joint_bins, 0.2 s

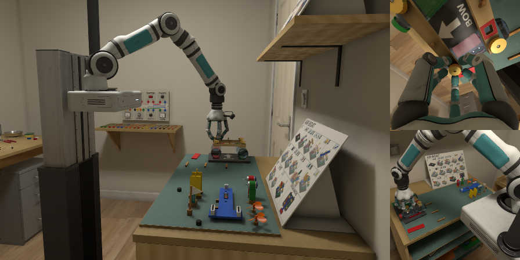R joints -36 50 91 0 39 -148, 534 338 980, 0 -1 -100, -100 -7 0, 32, tips 0 -24 146, 24 -8 146, 14 20 147, -14 19 146, -23 -8 147. Torso joints 861. Base. Camera 600 -1149 1245, -12 98 -15, 99 12 1

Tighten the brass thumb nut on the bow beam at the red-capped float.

129 128 128 130 128 73 53 128 128 128 128 128 128 128 128 128 128 128 128 128 128 128 128 128 128 128
